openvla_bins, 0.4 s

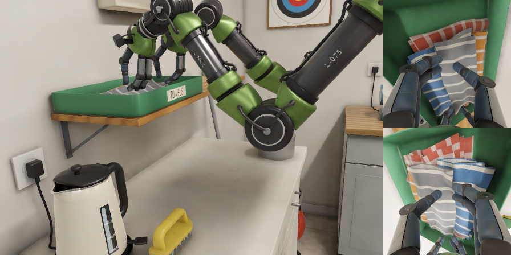R -85 -162 981, -32 85 43, 86 45 -24, 19, tips 0 -19 145, 12 17 146, -12 17 146. L -164 -120 833, -33 84 43, -66 -53 53, 19, tips 0 19 145, 12 -17 146, -12 -17 146. Base. Camera 482, -5 -96 -26

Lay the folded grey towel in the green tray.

139 119 120 123 131 119 53 128 129 128 128 127 128 128 127 128 139 119 119 124 130 120 54 128 128 128 128 129 128 128 130 128 128 128 128
